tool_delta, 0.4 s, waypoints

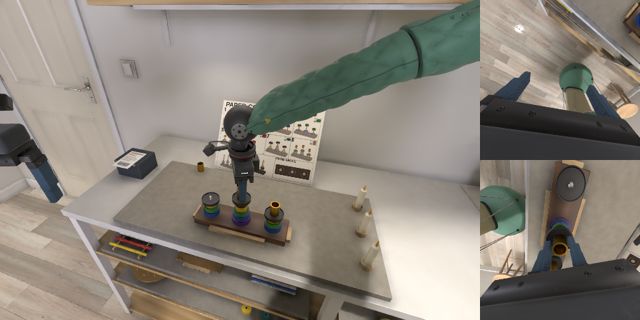R 5 429 487, 0 100 0, -12 0 99, 31. L -374 259 283, 0 100 0, 100 0 4, 110. Camera 585, 0 55 83, 100 0 0

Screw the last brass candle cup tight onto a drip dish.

R500500499500501478512 L500500500501500500500
